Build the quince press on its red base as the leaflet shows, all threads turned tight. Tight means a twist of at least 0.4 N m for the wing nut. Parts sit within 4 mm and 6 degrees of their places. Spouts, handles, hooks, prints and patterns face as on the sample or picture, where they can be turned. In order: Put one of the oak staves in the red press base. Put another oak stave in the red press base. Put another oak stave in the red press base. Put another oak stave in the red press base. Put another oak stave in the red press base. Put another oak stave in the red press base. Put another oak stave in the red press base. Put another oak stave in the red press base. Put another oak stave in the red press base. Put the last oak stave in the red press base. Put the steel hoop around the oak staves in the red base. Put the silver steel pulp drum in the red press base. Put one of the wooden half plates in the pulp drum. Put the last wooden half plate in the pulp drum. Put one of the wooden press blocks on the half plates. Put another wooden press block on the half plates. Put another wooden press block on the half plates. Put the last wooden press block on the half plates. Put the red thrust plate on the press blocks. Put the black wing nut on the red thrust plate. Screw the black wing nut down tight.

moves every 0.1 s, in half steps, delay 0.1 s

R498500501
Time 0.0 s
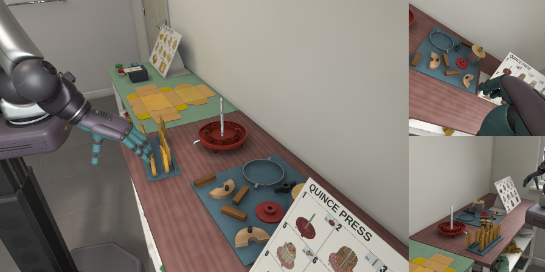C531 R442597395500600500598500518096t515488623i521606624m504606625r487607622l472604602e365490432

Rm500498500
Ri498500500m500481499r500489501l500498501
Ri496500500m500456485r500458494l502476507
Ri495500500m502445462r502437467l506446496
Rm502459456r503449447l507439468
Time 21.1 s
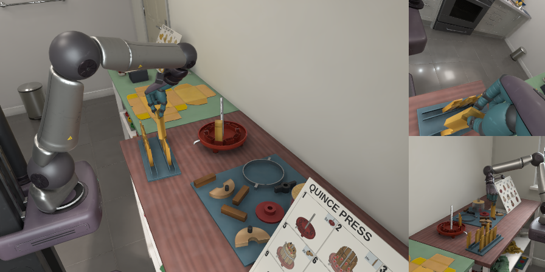C531 R452615485500600500414500551000t515538624i516556625m507544563r490541557l478541551e424541408

R538476543500584502500
R549500554500584502500
R556516561502586500500
R558524565502586498500
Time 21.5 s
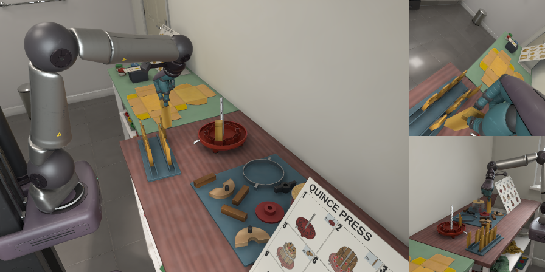C531 R458609492499600500450499587000t515538624i516556625m507545563r490542556l478542551e415537409

R559526567502586498500
R559526569500584498500
R559528569502584498500
R559528571502584498500
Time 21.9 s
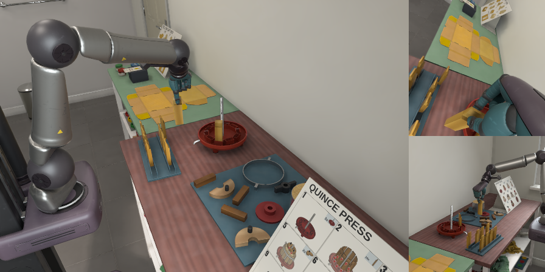C531 R468614504499600501499499600000t515538624i516556625m507545563r490542556l478542551e415536414

R559528569502586498500
R557528571500586498500
R557528571500586496500
R557530569500584496500
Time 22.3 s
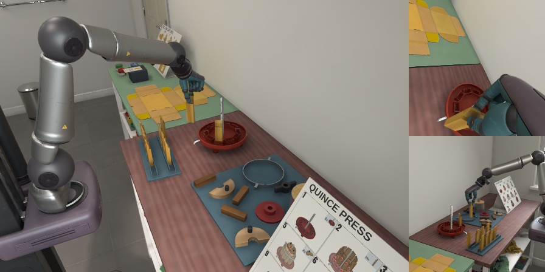C531 R479619516499600501548500588000t515538624i516556625m507545563r490542556l478542551e415537425

R555532567500584496500
R548544558500584496500
R539554547498586496500
R527566534497582494500
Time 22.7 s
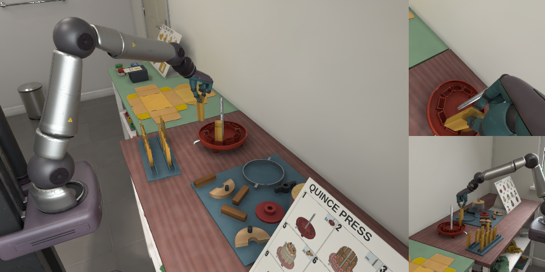C531 R488625527499600502585500553000t515538624i516556625m507545563r490542556l478542551e414542445

R516570523497576494500
R507564511498562496500
R502550504500546498500
R502528498500526498500
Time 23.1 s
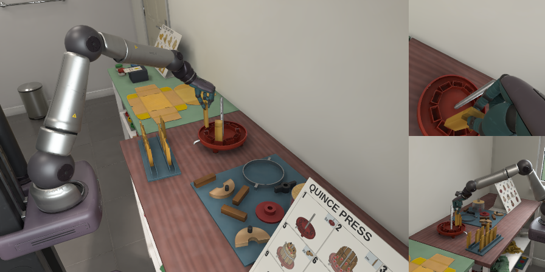C531 R492636532501600500599499511000t515538624i516555625m507545563r490542556l478542551e410550464

R500512498
hold
hold
hold
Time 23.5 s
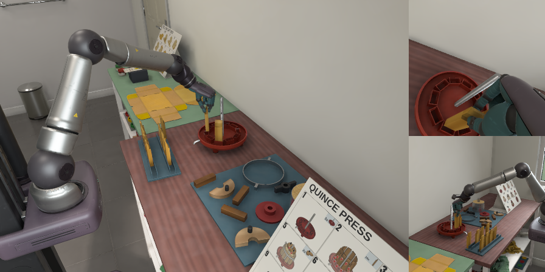C531 R493640533502600500600498499000t515538624i516555625m507545563r490542556l478542551e410553468

R497506494500502502500
R495514492
R495520490
R497522494500502502500
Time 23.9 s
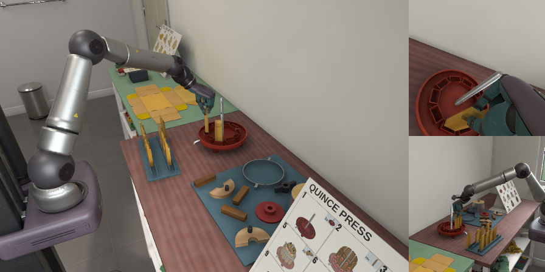C531 R492641532501600500600499498000t515538624i516555625m507545563r490542556l478542551e410554469

R500522496
R500522498
R500522496
R498520496
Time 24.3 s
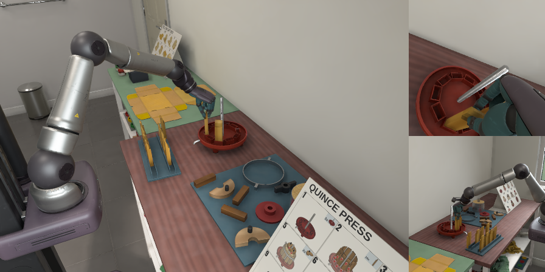C531 R492646532500600500600500498000t515538624i516555625m507545563r490542556l478542551e410555470

R498514496t503515495r500501500
hold
hold
Rt502512496i502489496
Rt501504499i501496499
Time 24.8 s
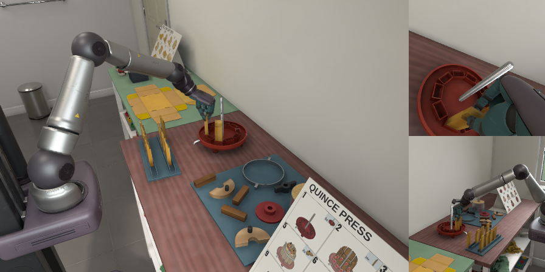C531 R492648532501600500600499498000t515538624i516556626m507545563r490543556l478542551e411556471

Rt500499500i500501500
Rt500497500i500503500
Rt500495500i499504500
hold
R500498498i499503500m500500502r500499502l500499501
Rm500499505r500498503l500498504
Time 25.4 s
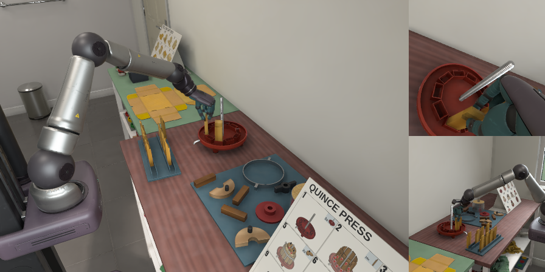C531 R492648532500600500600500498004t515533625i516560626m507545563r490543556l478542551e411556471

Rt500496500i500505500m500497506r500497504l501497504
R500496498m500499506r500499506l501499505
R498492498t500496500m500500504
R498478498m500501504r500500504l500500502
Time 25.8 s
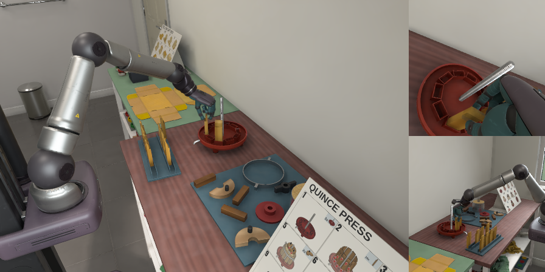C531 R492648532500600500600500498008t515530625i516564626m507543569r490540561l478539555e411556471

R498460496500496500500t500498500i500502500l500500502
R498438496500484500500r500500502
R495424492500466500500m499500502l500500502
R487424489500446500500r500500501
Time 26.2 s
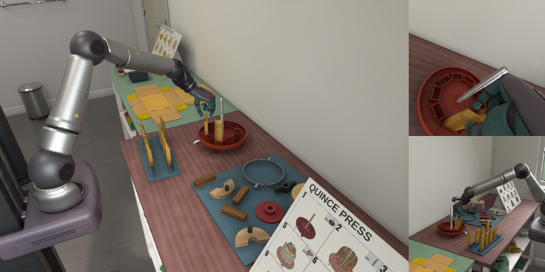C531 R492643532500600500600500501013t515527625i516567626m507544573r490540565l478539558e410554468

R478432482500430500500m500500501
R468444477500420500500l501500501
R461454474502418500500
R455462470502416500500
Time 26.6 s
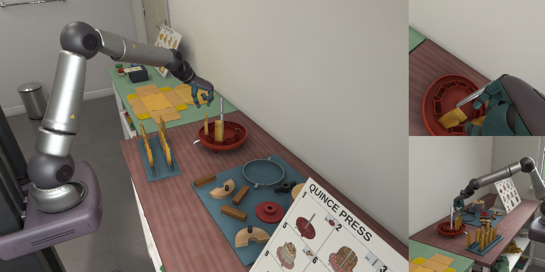C531 R489631530500600500593500537013t515527625i516567626m506543574r490540566l478539559e412545454

R451468466500416500500
R448474463500416500500
R444480461500418500500
R440484459502418502500
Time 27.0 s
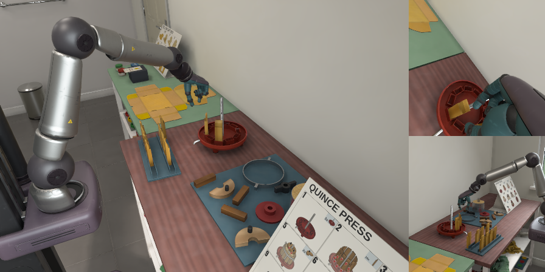C531 R481626525500600500564500577013t515527625i516567626m507543574r490540566l479539560e416540436

R438488458502416502500
R436490456502416502500
R434494456500416502500e544516432
R429496454500416502500
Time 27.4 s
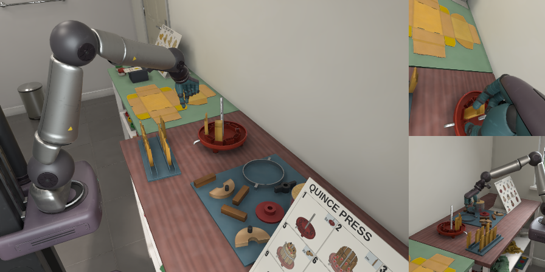C531 R471624518501600500521500598013t515527625i516567626m507543574r490540566l479539560e422539422

R429498452500416502500
R429500450500416502500
R429500452500416502500
R429502452498416502500
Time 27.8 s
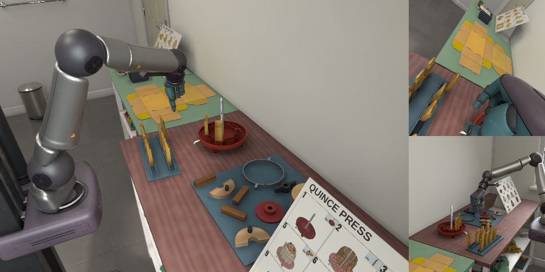C531 R459623510501600500472500596013t515527625i516567626m507543574r490540566l479539560e428542413

R429504452498416502500
R433508454498416502500
R436512456498416502500
R442520459498416502500
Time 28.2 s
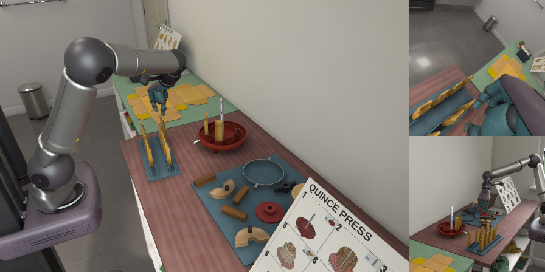C531 R447624503501600501430500571013t515527625i516567626m507543574r490540566l479539560e433546409

R446528463498416502500
R455538468498416502500
R461544474498418502500
R470552479498422500500
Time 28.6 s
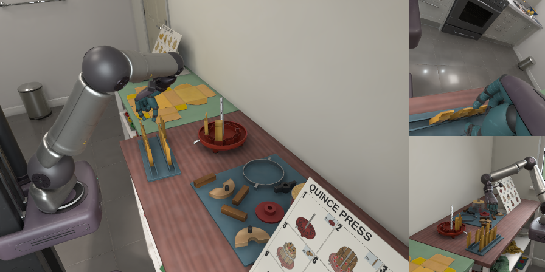C531 R438628497501600501404500529013t515527625i516567626m507543574r490540566l479539560e441551411

R478556484498428500500
R487550489498442500500
R491538495500458500500
R496522496500476500500
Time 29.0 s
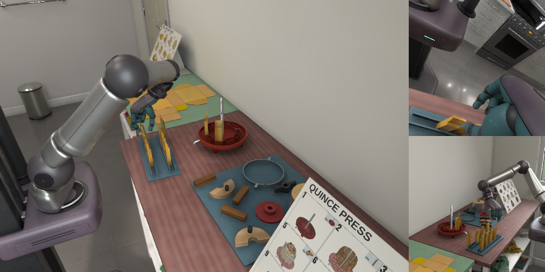C531 R434638494500600500401500485013t515527625i516567626m507543574r490540566l479539560e449559419

hold
hold
hold
hold
Re479478512
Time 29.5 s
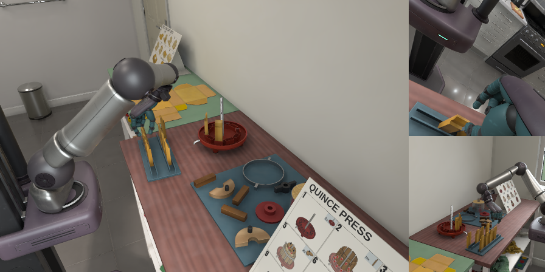C531 R434641494500600500403500475013t515527625i516567626m507543574r490540566l479539560e451561422

Re456458524
Re439444534
Re435446538
Re435452540
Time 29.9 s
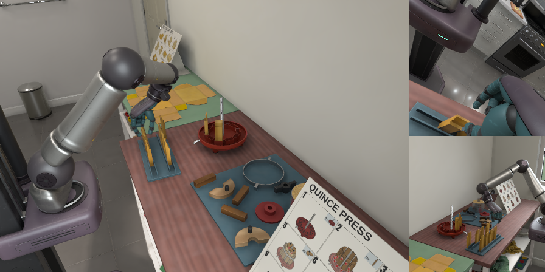C531 R434641494500600500403500475013t515527625i516567626m507543574r490540566l479539560e445555425

Re437460540
Re437466540
Re439470540
Re441474540
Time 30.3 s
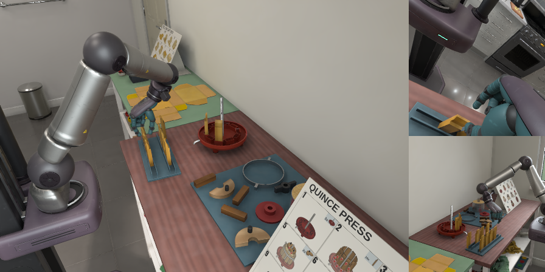C531 R434641494500600500403500475013t515527625i516567626m507543574r490540566l479539560e434548431

Re445478539
Re447484539
Re449486539
Re451490539
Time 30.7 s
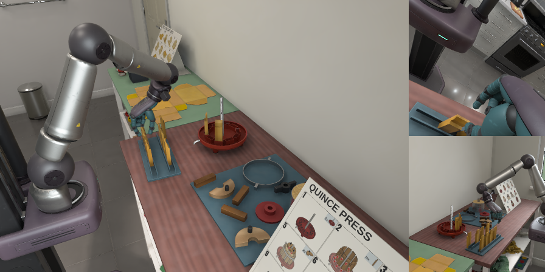C531 R434641494500600500403500475013t515527625i516567626m507543574r490540566l479539560e424544438

Re453492539
Re453496539
Re459498534
hold
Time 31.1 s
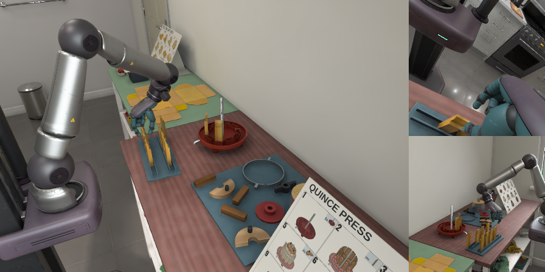C531 R434641494500600500403500475013t515527625i516567626m507543574r490540566l479539560e416542445

hold
hold
hold
hold
R500516498t500503499i500496499
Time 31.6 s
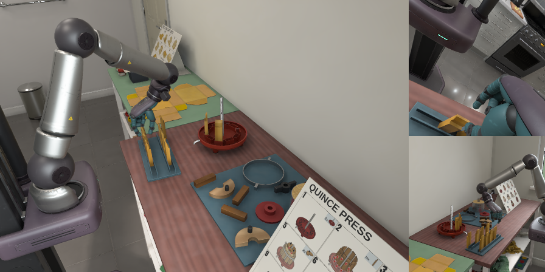C531 R434640494500600500403500475013t515527625i516567626m507543574r490540566l479539560e413542447

R500534498t500508498i500492498m500500499r500500499l500500498
R500550498t500503499i500497499m499500500r499500500l500499500
R498554498t500506499i500495499m500500499r500500499l500500499
R498552498t501509498i501491498m500500497r500500497l500500497
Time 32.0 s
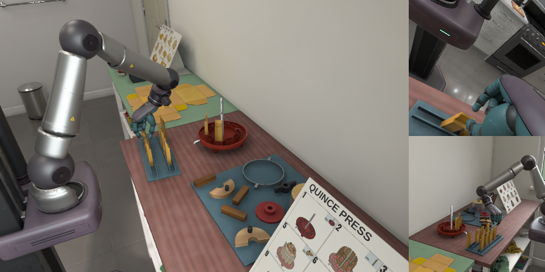C531 R434646494500600500403500475005t515532623i516562624m506543573r490540565l479539559e415543449

R498542498t500500501i500499501m500500501r500500501l500500501
R500526498t500499502i500501502
R500512498t500496501i500503501l500500502
Rt501506498i501494498m500500499r500501499l500500499
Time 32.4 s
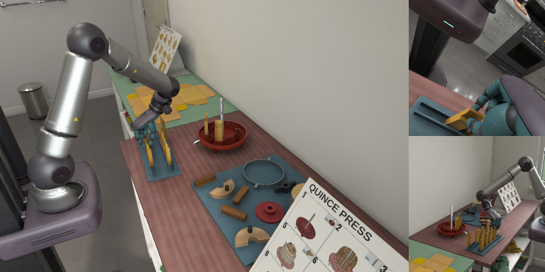C531 R434653494500600500403500475002t515534624i516560626m506543574r490540566l479539560e417546452

Rt501513496i502487496m500500497r500500497l501500497
Rt500502501i500498501m500500501r500500501l501500500
Rt499499500i499501500m500500501r500500501
Rt500504499i500496498m500500499r500501499l500501500
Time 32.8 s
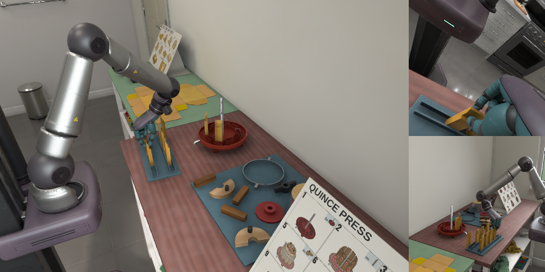C531 R434653494500600500403500475000t516536624i516557625m506543573r490540565l479539558e418546452

Rt501510496i502490495m500500497r500500497l500500497
Rt501511496m500500497r500500497
R498496496t501512496i501490496m500500497r500500497l501500498
R498482496t501511497i501490497m500500497r500500497l501501498
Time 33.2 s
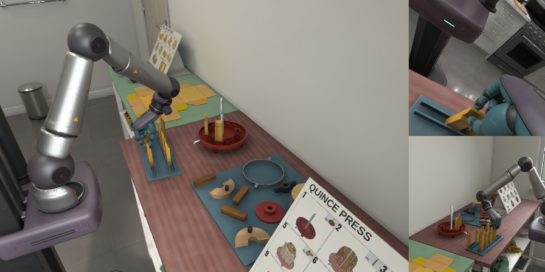C531 R434654494500600500403500475000t515537623i517556624m506543571r490540563l479539556e418546452

R500460498500502500500m500500497l501501498
R502430498500520500500m500500497r500500497l500500498e473476472
R502408500500540500500t501512496i502488496m500500497l500500498
R506398501500562500500
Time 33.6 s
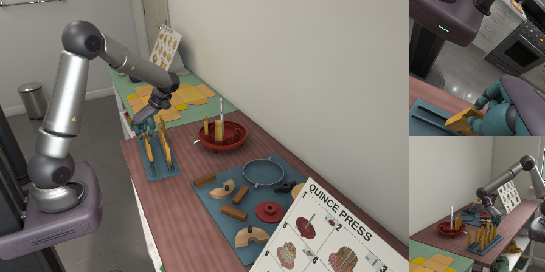C531 R434646494500600500402500481000t515538624i516556625m506544567r490540560l479540554e416544450

R513398505500574500500m500500497r500501498l500501498
R523408508500582500500
R531418511502584502500
R542434516502586502500t502512496m500501498r500501499l500501499
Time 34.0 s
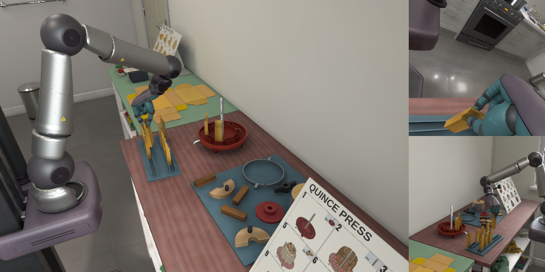C531 R437629495500600500403500524000t515538624i516555625m506544564r490541557l479541552e409538440

R552448521502586500500
R565468528500586500500
R573484533500584500500r499501499
R586498536502584500500
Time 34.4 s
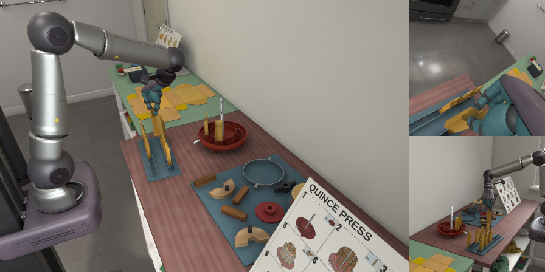C531 R446621500499600500427500569000t515538624i516555625m506545563r490542557l478542551e405536434

R592508540502584500500e508506517
R596514541502586500500
R596518543502586500500
R594520543502586498500
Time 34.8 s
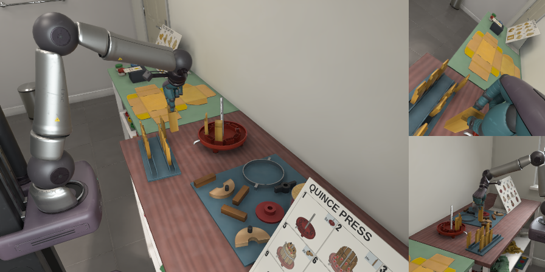C531 R462623507499600501470499595000t515538624i516555625m506545563r490542556l478542551e406536437

R594522543502586498500
R592524544500586498500
R590526542500584498500
R586530540500584498500e497526571
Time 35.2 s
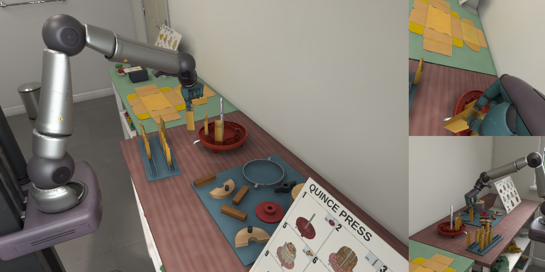C531 R478627515499600501521499598000t515538624i516555625m506545563r490542556l478542551e408539442

R582536536502584496500
R569542534502582496500
R557548527500576496500
R538546519500558496500
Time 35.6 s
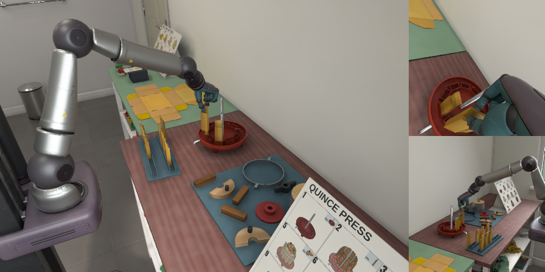C531 R492633521500600502565499576000t515538624i516555625m506545563r490542556l478542551e408544455

R519540510500540496500
R506526503500522498500
hold
hold
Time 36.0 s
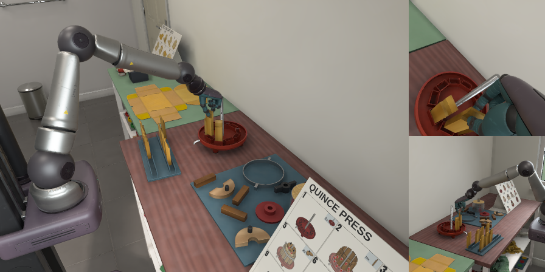C531 R496640523501600501581498559000t515538624i516555625m506545563r490542556l478542551e404550466

hold
hold
R497506494502500498500
R497514490504502498500
R497520490
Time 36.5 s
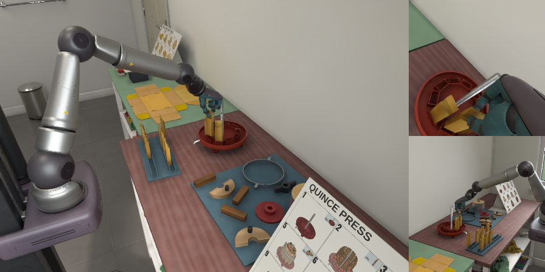C531 R496640523502600502581497558000t515538624i516555625m506545563r490542556l478542551e404550467

R499522494
R500522498
R500524496
R498524496
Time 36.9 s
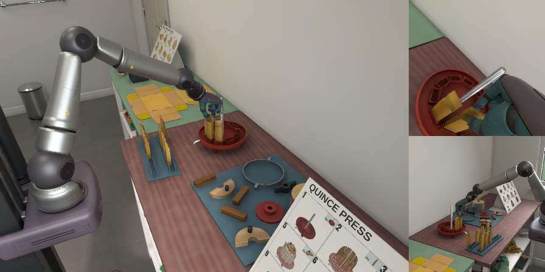C531 R496645523503600503582496557000t515538624i516555625m506545563r490542556l478542551e405551467

R498522496
R498514498
hold
hold
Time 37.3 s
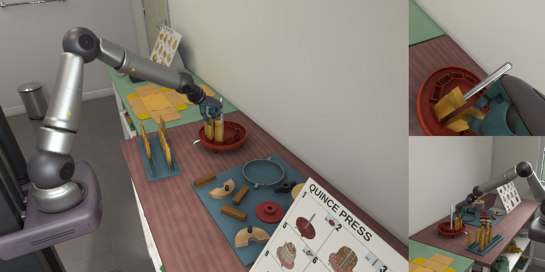C531 R496648523503600503582496557000t515538624i516555625m506545563r490542556l478542551e407551467

Rt502509497i502491497
Rt500503499i500497499
Rt500499500i500501500
Rt500497500i499503500
hold
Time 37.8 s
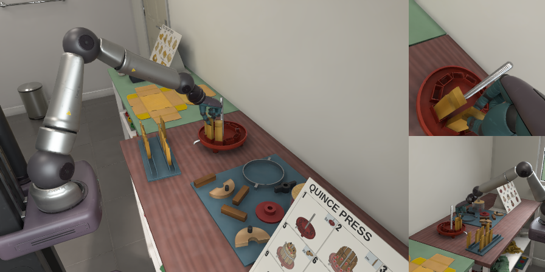C531 R496648523502600503582496557000t515536624i516557625m506545563r490542556l478542551e407552468

hold
Rt500495500i499506500m500500502r500499502l500499501
R500496498t500494500i500506500m500499505r500499504l500498504
R500492498i500506500m500497506l500499503
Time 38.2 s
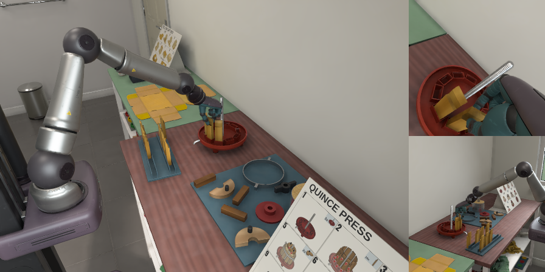C531 R496648523502600503582496557005t515532624i515561625m507545564r490542557l478541552e407552468

R500480498t500497501m500499506r500499506l501499505
R498464496t500497501i499503501m500501504
R487442491498504500500m500501504r500499505l500500503
R474428482494508501500t500499500r500500502l500500502e438486502
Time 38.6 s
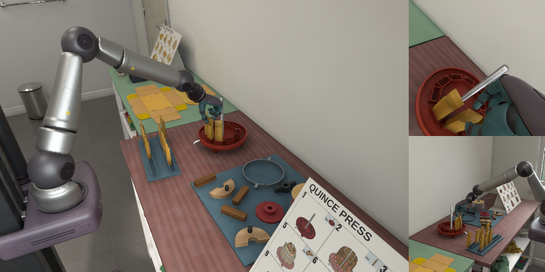C531 R496645523503600503582496557012t515527625i515567626m507544571r490540563l478540557e406551467

R447436467490516501500r500500502
R421454451486520501500m500500502
R404474439484522501500l501500501
R399486433484522501500
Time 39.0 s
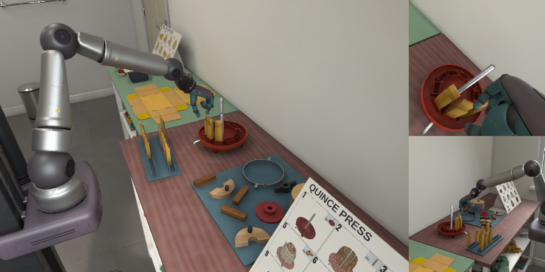C531 R486635517502600497587500550013t515527624i515567626m507543573r490540566l478540559e393548466

R399496433484522501500
R399502435484520501500e392504486
R404506437484520501500
R408510438484520503500
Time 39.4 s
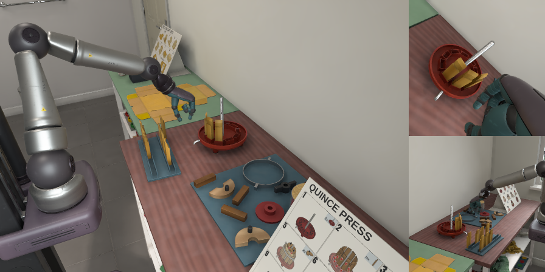C531 R469634506500599488592504539013t515527624i515567626m507543574r490540566l479540559e374546463

R414516442484520503500
R425524449486518503500
R444530463488514503500
R466530477492510503500
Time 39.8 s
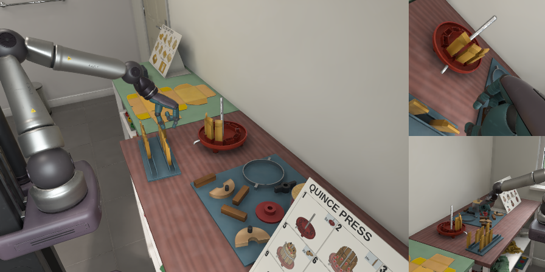C531 R455637496497598480596508527013t515527624i515567626m507543574r490540566l479540559e359549461

R485522487
hold
hold
hold
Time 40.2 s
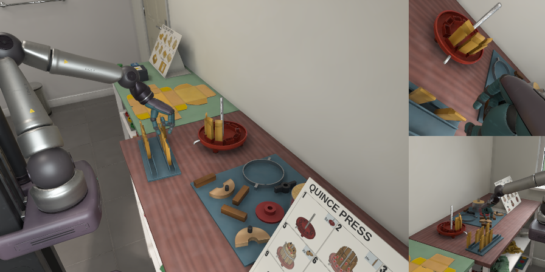C531 R452641494495597478597510524013t515527624i515567626m507543574r490540566l479540559e355551462

hold
Re508494495
Re524478478
Re541462464
R500498498500500500500e552456455
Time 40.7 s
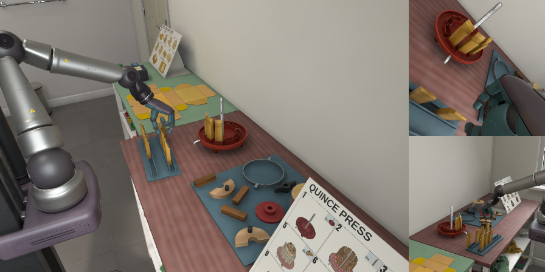C531 R452641494495597477597510524013t515527624i515567626m507543574r490540566l479540559e357549461

Re556456453
Re558462454
Re558466454
Re558470456
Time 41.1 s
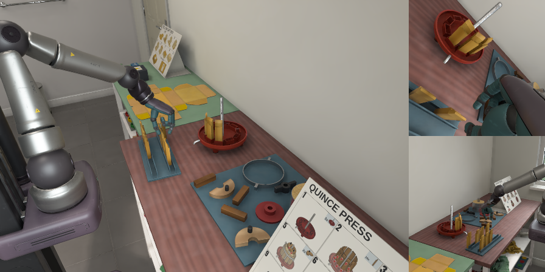C531 R452641494495597477597510524013t515527624i515567626m507543574r490540566l479540559e366542453

Re558474458
Re557478463
Re555482465
Re551486467
